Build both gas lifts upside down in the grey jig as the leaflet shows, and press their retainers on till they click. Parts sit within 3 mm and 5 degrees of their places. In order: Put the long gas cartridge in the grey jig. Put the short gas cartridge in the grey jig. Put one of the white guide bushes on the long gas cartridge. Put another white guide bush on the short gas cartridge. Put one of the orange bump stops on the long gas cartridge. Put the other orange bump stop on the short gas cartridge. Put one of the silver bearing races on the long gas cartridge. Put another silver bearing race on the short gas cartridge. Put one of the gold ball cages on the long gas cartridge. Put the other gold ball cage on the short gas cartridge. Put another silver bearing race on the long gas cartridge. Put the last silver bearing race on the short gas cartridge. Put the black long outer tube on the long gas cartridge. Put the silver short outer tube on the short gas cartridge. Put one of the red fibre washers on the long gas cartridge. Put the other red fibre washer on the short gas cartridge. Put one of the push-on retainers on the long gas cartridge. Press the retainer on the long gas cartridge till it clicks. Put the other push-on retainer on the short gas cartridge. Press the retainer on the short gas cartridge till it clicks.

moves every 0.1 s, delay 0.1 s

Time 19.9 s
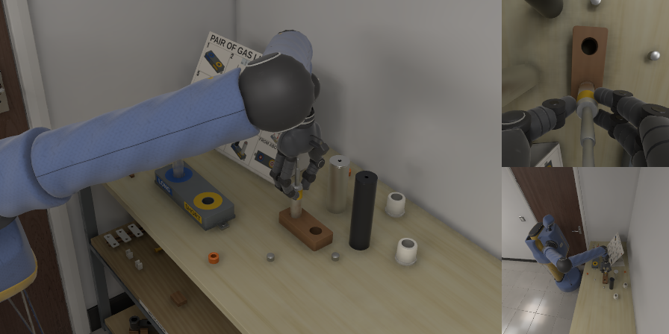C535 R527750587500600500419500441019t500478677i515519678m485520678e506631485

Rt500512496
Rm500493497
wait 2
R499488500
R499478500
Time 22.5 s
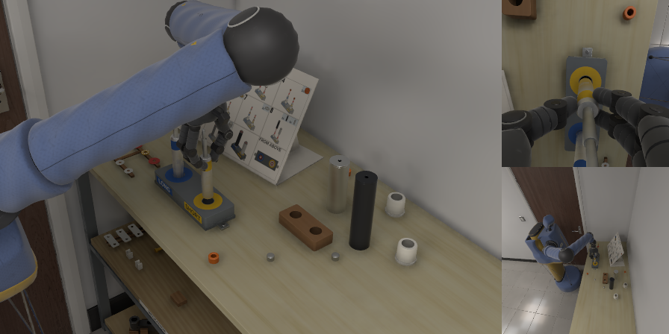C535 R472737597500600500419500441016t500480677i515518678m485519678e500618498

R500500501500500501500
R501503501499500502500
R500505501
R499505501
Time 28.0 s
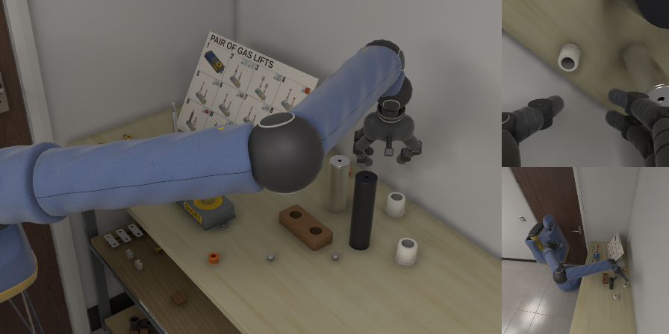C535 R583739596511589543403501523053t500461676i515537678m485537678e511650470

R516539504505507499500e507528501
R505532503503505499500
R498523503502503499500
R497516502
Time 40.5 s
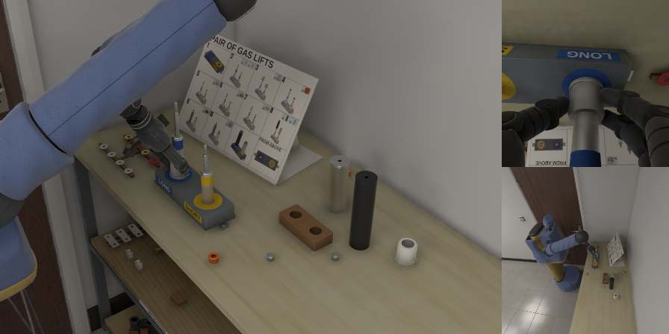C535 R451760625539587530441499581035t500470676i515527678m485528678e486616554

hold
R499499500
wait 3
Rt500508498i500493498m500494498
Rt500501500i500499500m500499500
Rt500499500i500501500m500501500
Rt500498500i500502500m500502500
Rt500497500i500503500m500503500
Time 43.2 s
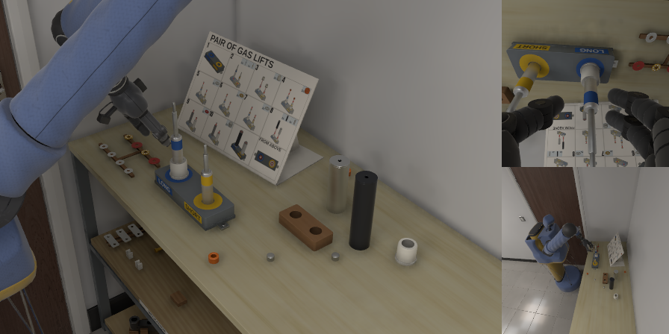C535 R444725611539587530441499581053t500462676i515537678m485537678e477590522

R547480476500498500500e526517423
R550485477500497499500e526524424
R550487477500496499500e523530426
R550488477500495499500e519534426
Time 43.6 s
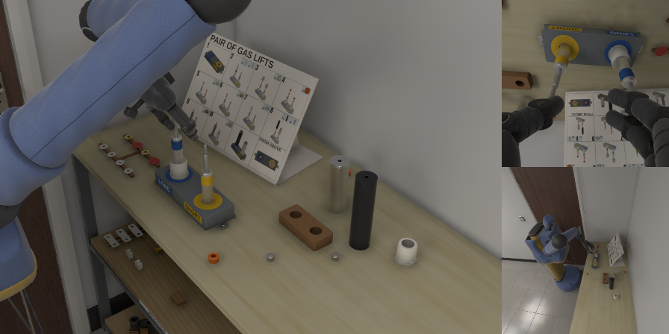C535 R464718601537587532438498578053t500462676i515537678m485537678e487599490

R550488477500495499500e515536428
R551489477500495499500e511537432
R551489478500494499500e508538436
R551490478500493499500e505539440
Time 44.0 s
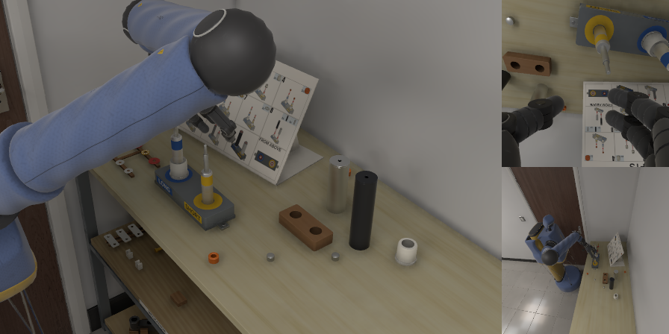C535 R486713591534587534432498573053t500462676i515537678m485537678e492613462

R552491478500493498500e502539445
R552492478500494498500e500537451
R552492478500494499500e498535456
R552493478500493499500e497532461
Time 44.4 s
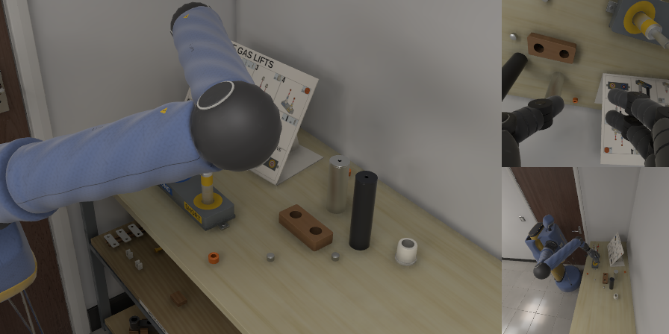C535 R508711582531587538424499566053t500462676i515537678m485537678e492628442

R552494478500493498500e497531466
R553495479500493498500e498528472
R552497479500493499500e498525477
R552499479500493499500e500526482
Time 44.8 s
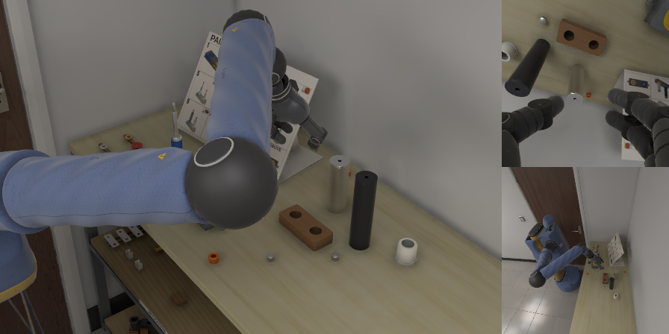C535 R530709572527587541418499557053t500462676i515537678m485537678e491638430

R552502479500493499500e503530486
R553504479500493498500
R553506480500494498500
R552509481500494498500
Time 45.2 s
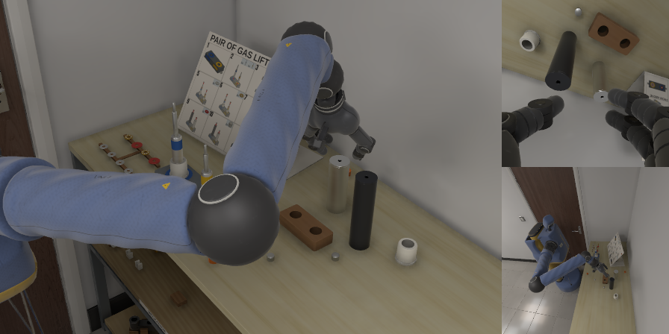C535 R553711563523587544412499547053t500462676i515537678m485537678e492647427

R551514482500494499500e504508502
R548520483500494499500e506507506
R546526485500495499500e507508507
R541534487500495498500e508511508
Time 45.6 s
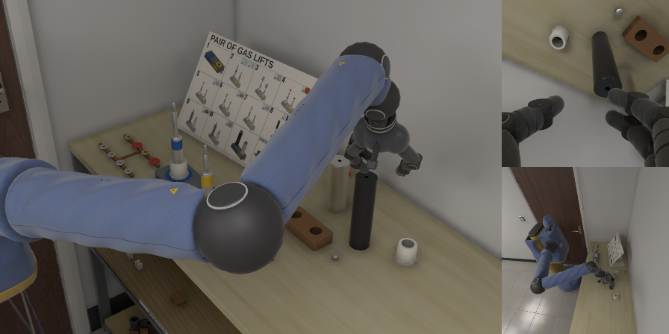C535 R574718556518587546408499539053t500462676i515537678m485537678e495650429

R534541491500496498500e509513509
R523548495500497499500e509516508
R515551499500498499500e509517508
R506550502e508517507
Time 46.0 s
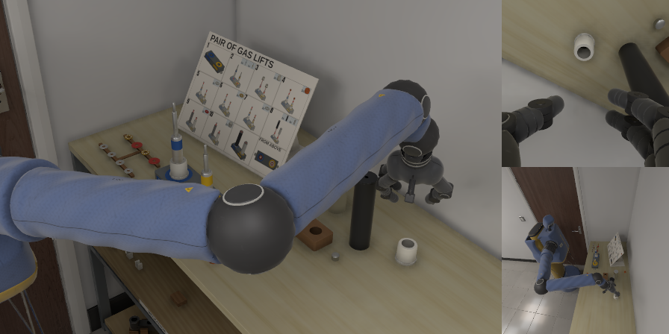C535 R588737552516587547406499533053t500462676i515537678m485537678e498655433

R500543504501500499500e506519503
R497532504e505521501
R497522503e505522501
R497517502e504521500
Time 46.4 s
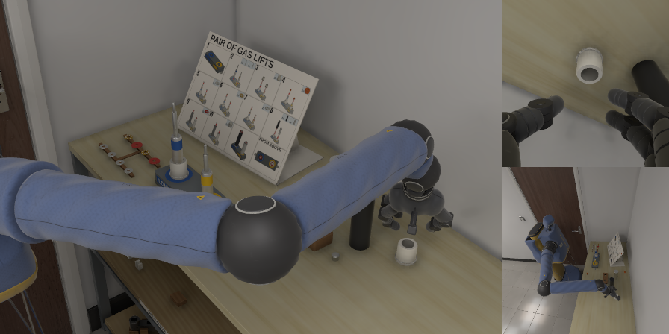C535 R589754553516587547405500532053t500462676i515537678m485537678e500663434

R497513501e503517500
R498506501e502510501
Re502506502
hold
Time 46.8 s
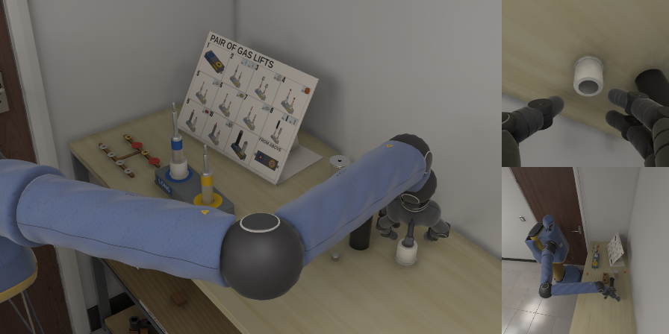C535 R589759553516587547405500532053t500462676i515537678m485537678e501667433

hold
hold
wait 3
R498497500
hold
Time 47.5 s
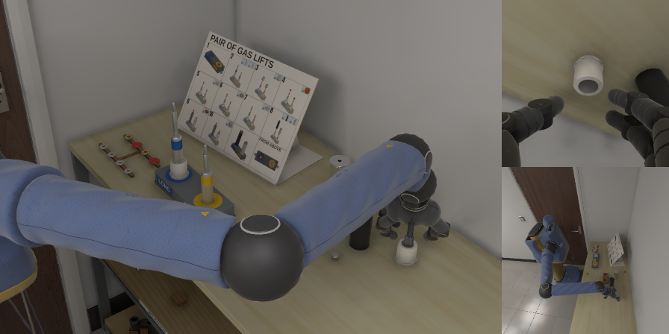C535 R589759553516587547405500533053t500462676i515537678m485537678e501667433

hold
hold
R498506498
R497514497
R497521497
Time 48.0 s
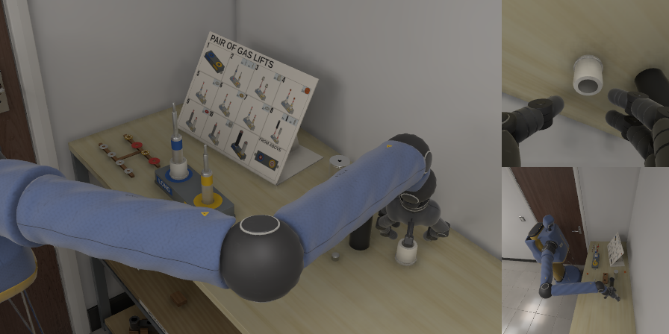C535 R588760553516587547405500533053t500462676i515537678m485537678e501668433

R498521499
R498518500
R499512500
R499505500
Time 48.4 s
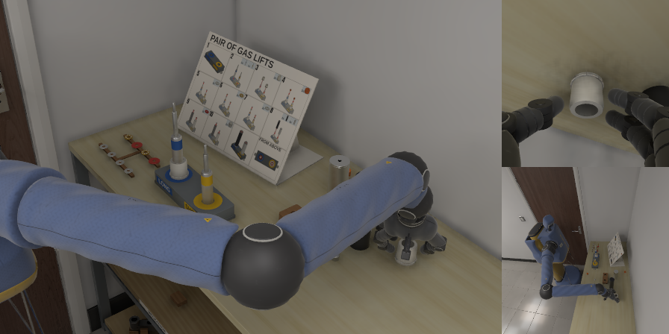C535 R588769552516587547405500532053t500462676i515537678m485537678e501671433

hold
hold
R498498500t500503500i500496500m500496500
Rt500504500i500495500m500495500
Rt500504500i500495500m500495500
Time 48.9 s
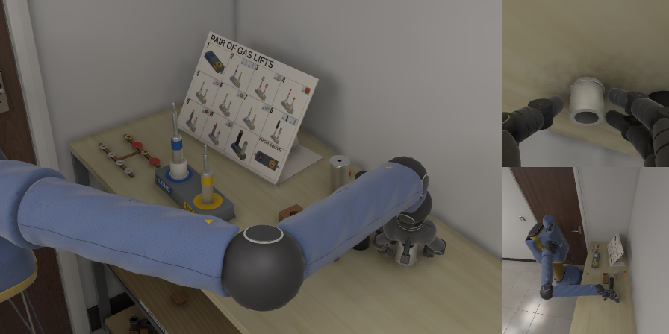C535 R588770552516587547405500533050t500463676i515536678m485536678e501672433

Rt500504500i500495500m500495500
Rt500504500i500495500m500495500
Rt500504500i500495500m500495500
Rt500504500i500495500m500495500
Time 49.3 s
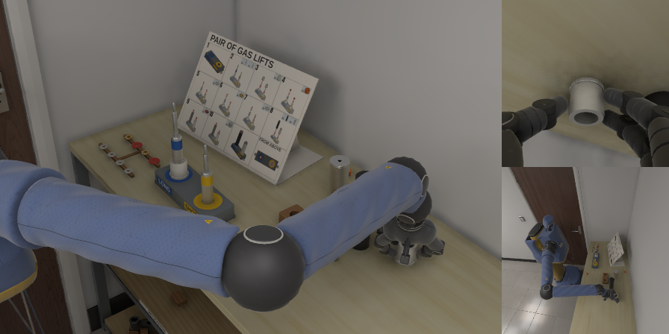C535 R588770552516587547405500533039t500468676i515529678m485530678e501672433

Rt500499500i500495500m500501500
Rt500501500i500499500m500499500
Rt500506499i500496499m500495499
Rt500513496i500493497m500490497
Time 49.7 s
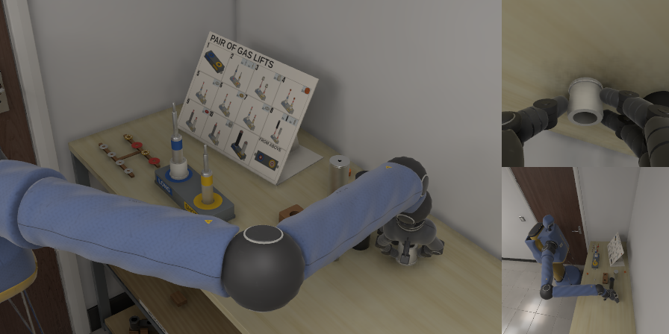C535 R588770552516587547405500533038t500468677i515527679m485529678e501672433

Rt500513496i500491497m500490497
Rt500514496i500490497m500490497
Rm500490497
Rm500489497
Ri500489497
Rt500514496
R499497500
R499490500m500488497e501496503
R499482500e500493502
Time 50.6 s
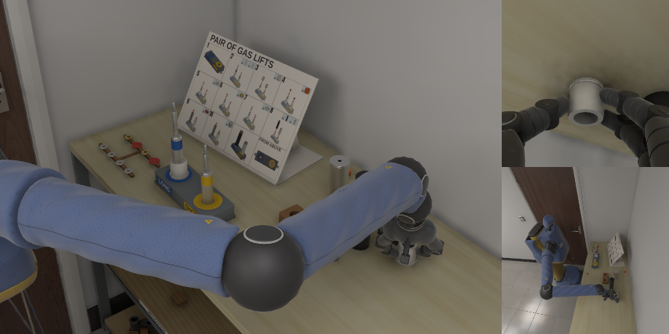C535 R588770552516587547405500533035t500470676i515526678m485528678e501671433

R497474500e499492500
R496468498
R495458497
R494450497
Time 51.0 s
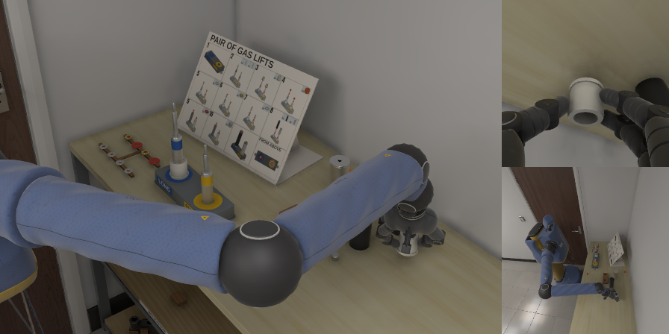C535 R587759552516586548405500533035t500470676i515526678m485528678e499667430

R492443499e496484498
R489441500e496482499
R485442503e497483501
R480444505e497484501
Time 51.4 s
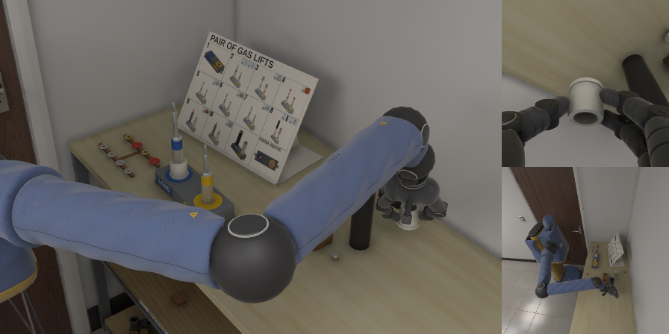C535 R584737551517586548406500533035t500470676i515526678m485528678e497661428

R473448508
R466452512
R458461516
R452470519
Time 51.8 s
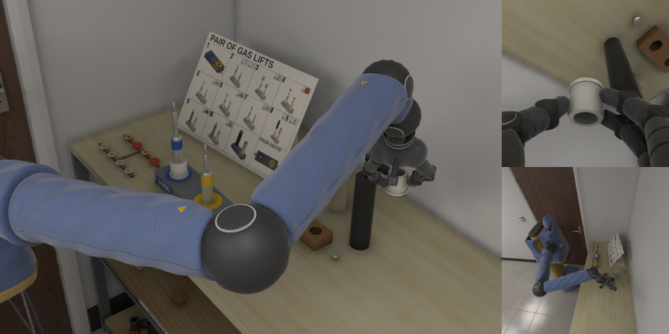C535 R573717555517586548406500533035t500470676i515526678m485528678e495656426

R448479521e497492499
R447487523
R446493524
R445498523
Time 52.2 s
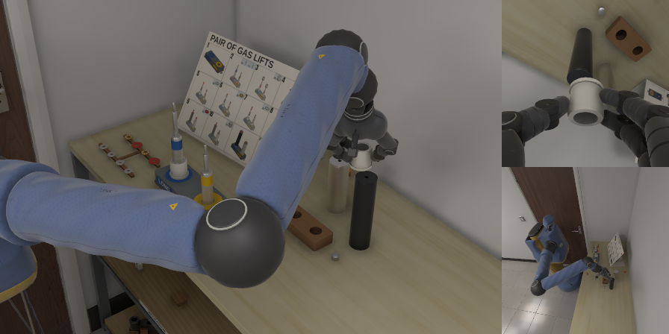C535 R552709563517586547406501533035t500470676i515526678m485528678e494653426

R444499523e501495505
R444499522e501493506
R444498522500499501500e502492507
R444499521e503493509
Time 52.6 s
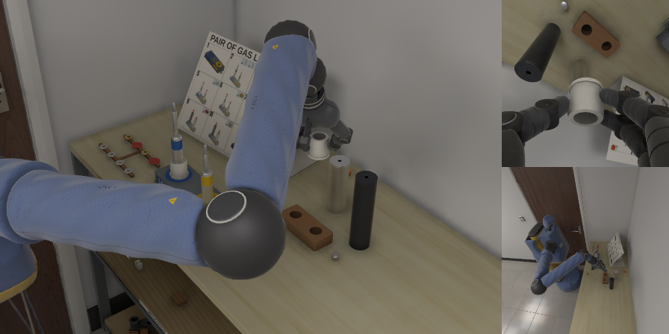C535 R530709573517586547406501533035t500470676i515526678m485528678e494650429

R444499521e503490511
R445499521e504489515
R445498521e505488517
R444499522e505484521
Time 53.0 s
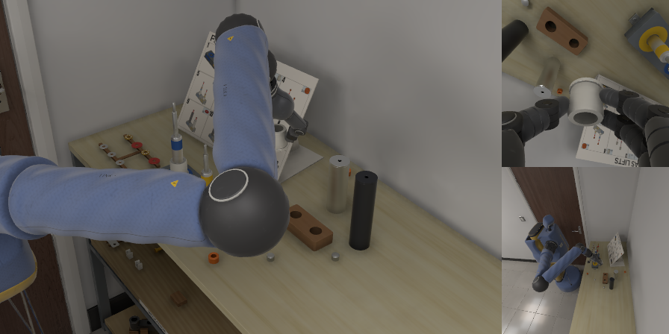C535 R507709581517586547406501533035t500470676i515526678m485528678e496644436

R444500522e505482524
R445500521e505481527
R449500520e505482528
R453500519500499501500e504482529
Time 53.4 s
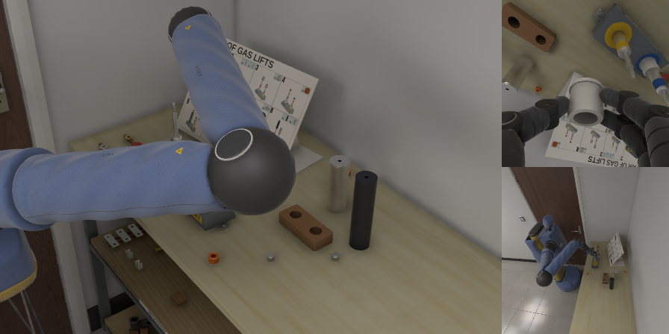C535 R485710590517586547406501533035t500470676i515526678m485528678e498634449

R465501515e503487522
R477502509
R488506504500500501500
R495510501
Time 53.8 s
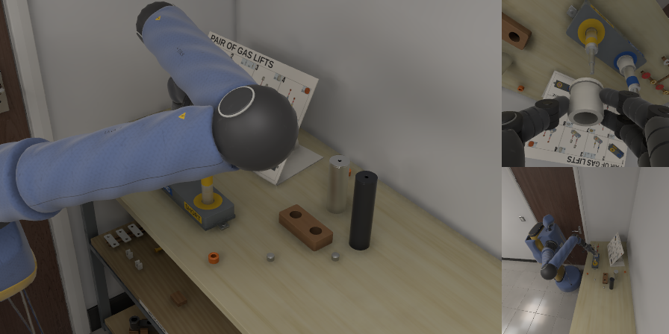C535 R473711596517587547405501533035t500470676i515526678m485528678e499628457

R499507501
R499502500
hold
R498498500
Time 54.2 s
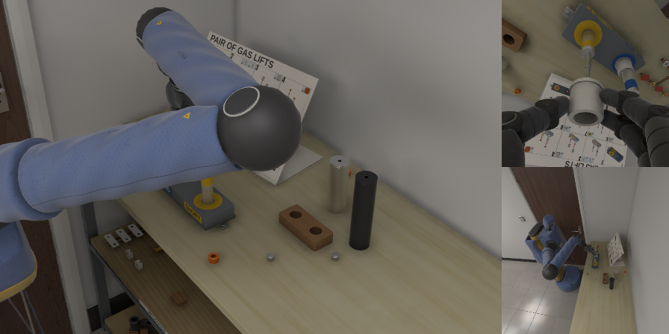C535 R472714596516587547405500533035t500470676i515526678m485528678e500630458

R499499500
R498504500
R497510499
R497516499
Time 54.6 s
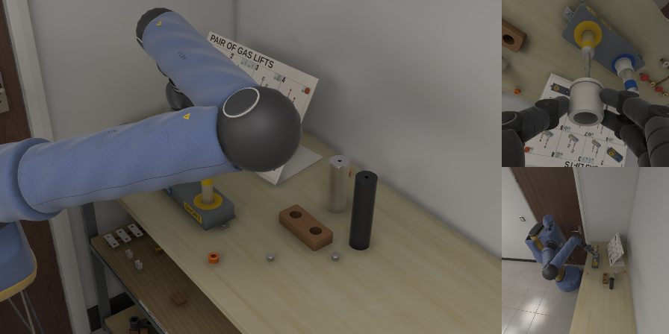C535 R472715596516587547405500533035t500470676i515526678m485528678e501631458

R498522499
R498531499e507518500
R498538500e509521502
R499534500e509522502
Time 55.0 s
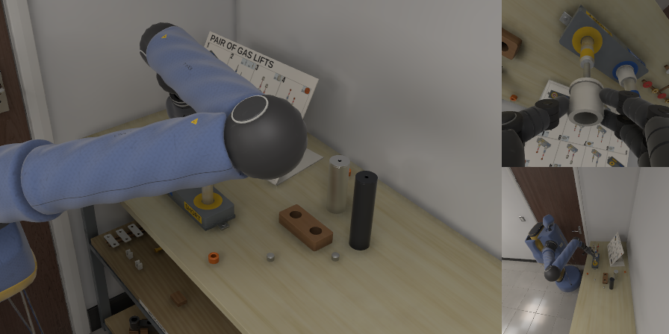C535 R472726595516587547405500533035t500470676i515526678m485528678e504637460

R498526500e507517500
R498518499
R498514500
R498516500
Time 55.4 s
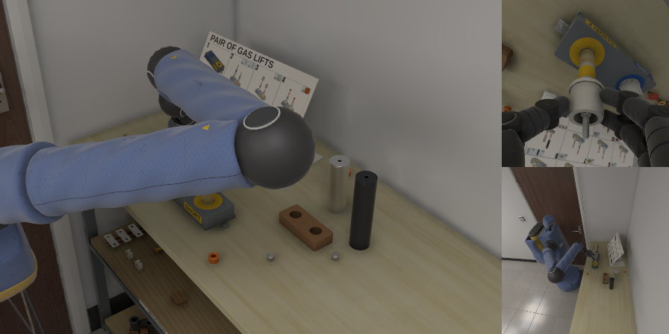C535 R472737595516587547405500533035t500470676i515526678m485528678e506642462

R498521500
R499528500
R499534500e507522503
R498534500e507522502
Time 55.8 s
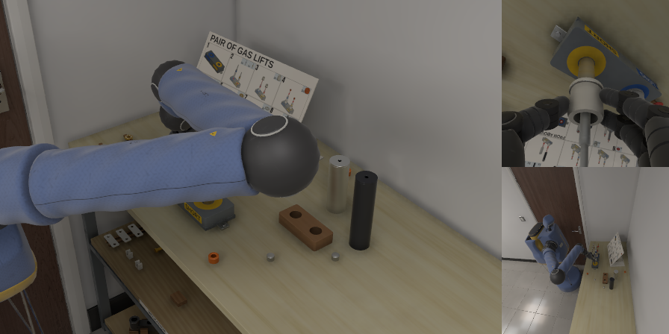C535 R472748595516587547405500532035t500470676i515526678m485528678e509649465

R498528500501500500500e505522500
R498519499e503517497
R499511500
R499504500
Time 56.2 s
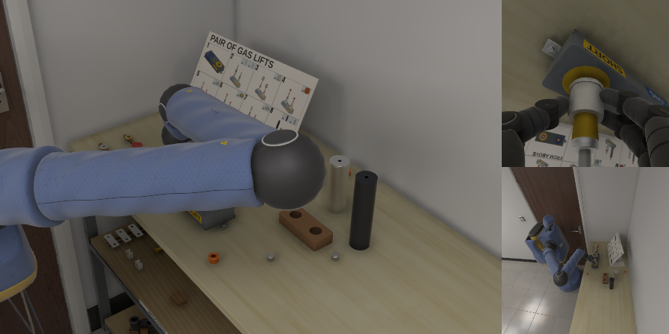C535 R472759595516586548405500532035t500470676i515526678m485528678e511654466

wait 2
Rt500511497i500492498m500492498
Rt500504499i500497499m500497499
Rt500499500i500501500m500501500
Rt500498500i500502500m500502500
Rt500497500i500503500m500503500
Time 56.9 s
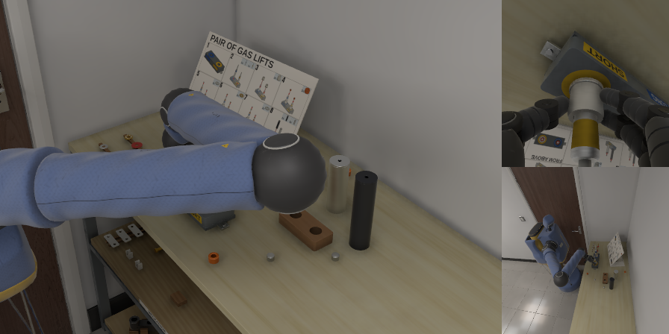C535 R472760595516586548405500532038t500468676i515527678m485529678e511655466

Rt500496500i500504500m500504500
Rt500494500i500508500m500506500
Rt500496500
hold
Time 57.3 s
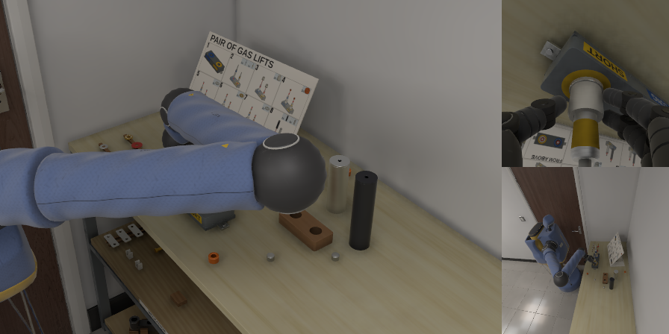C535 R472760595516586548405500532048t500463676i515533678m485534678e511655466

hold
R498497499499501500500
R496490494497504501500
R494482487495507503500
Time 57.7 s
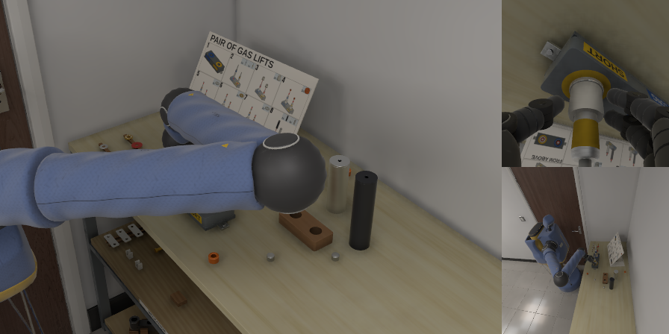C535 R472759595516587547406500534052t500462676i515536678m485536678e511653467

R492476479492511506500
R491475472490513507500
R495481468489514508500e490476492
R500490465488515508500t500504500i500496500m500496500
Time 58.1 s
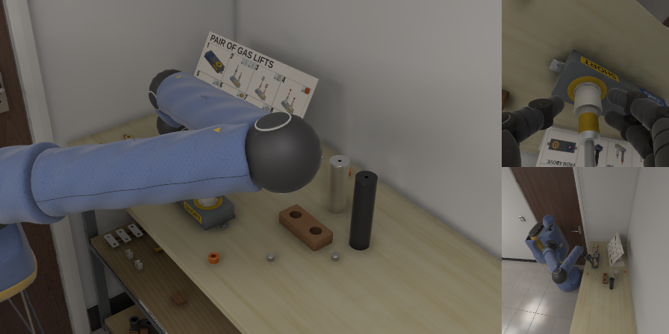C535 R469751585515592535412497548052t500462676i515536678m485536678e507642466

R505498463488515508500t500512500i500488500m500488500
R508504463488514508500
R511511463488514508500t500504499i500496499m500496499
R513515465489515508500t500502500i500497500m500497500e497509484
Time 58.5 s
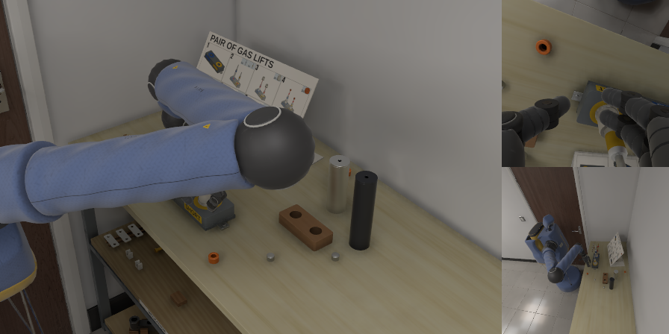C535 R472751569509598517425496566031t500472676i515526678m485526678e505642459

R512519467489514507500t500505499i500496499m500496499
R511520469490512506500t500512497i500490498m500491498
R508520476493508504500t500501500i500499500m500499500
R506519484496505502500i500502501
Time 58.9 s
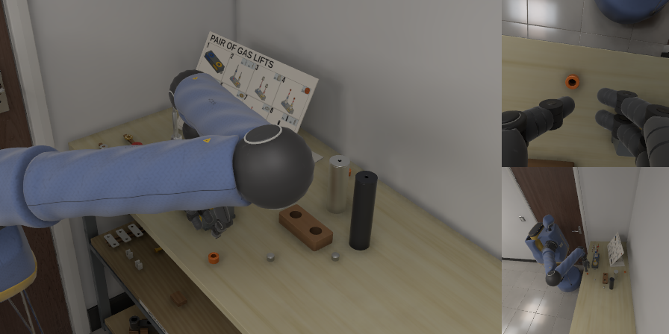C535 R477760555501600503439498579019t500479675i515520677m485521677e505647454

R502517493498503501500t500495502
R500514498499501500500
R499508500
hold
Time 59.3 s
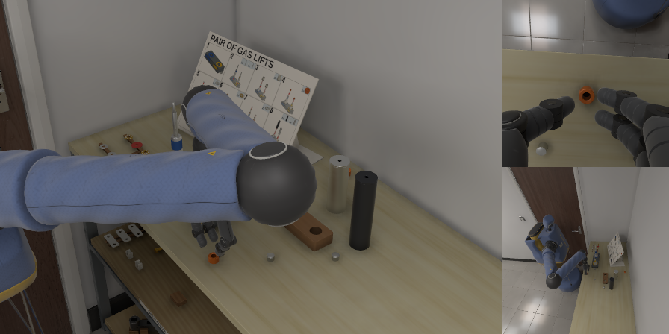C535 R478767552500600500441500581026t500475676i515524678m485523678e506651454

hold
hold
R498508500e501504499
R498516500
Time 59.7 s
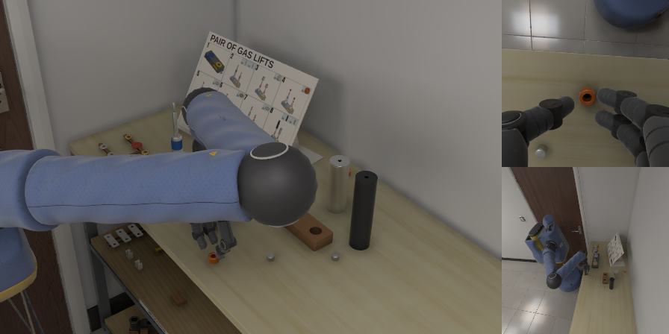C535 R478767552500600500441500581027t500475676i515524678m485524678e507651454

R498517500
R498511500
R498505500
hold
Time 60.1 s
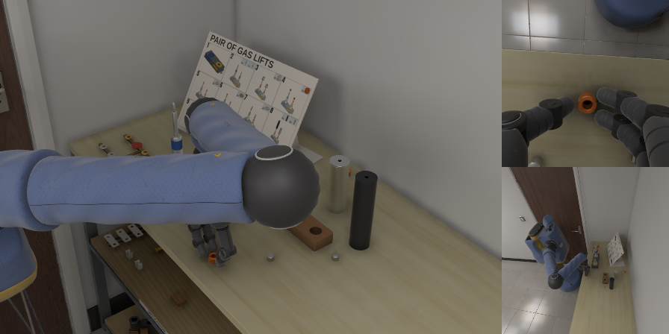C535 R478774552500600500441500581027t500475676i515524678m485524678e508654456

hold
Rt500504500i500496500m500497500
Rt500505500i500495500m500496500
Rt500505500i500495500
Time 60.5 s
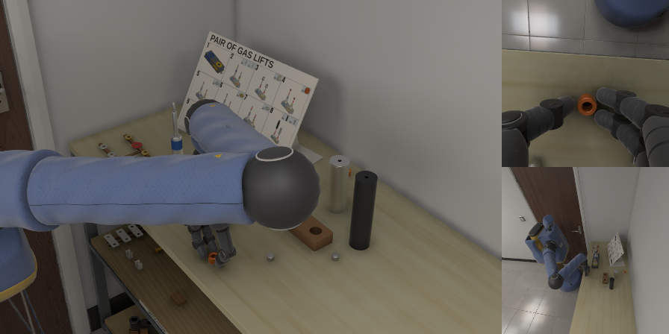C535 R478774552500600500441500581021t500478676i515521678m485522678e508654456

Rt500505500i500495500m500496500
Rt500505500i500495500m500496500
Rt500499500i500495500m500501500
Rt500502499i500499499m500499499
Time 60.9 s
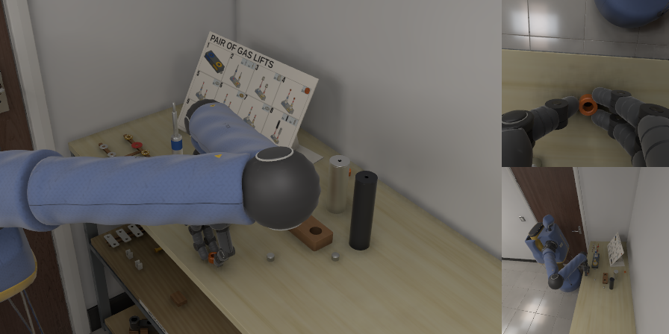C535 R478774552500600500441500581015t500480677i515517679m485519678e508654456

Rt500505498i500498499m500497499
Rt500507498m500496499
Ri500497499
Ri500496498m500496499
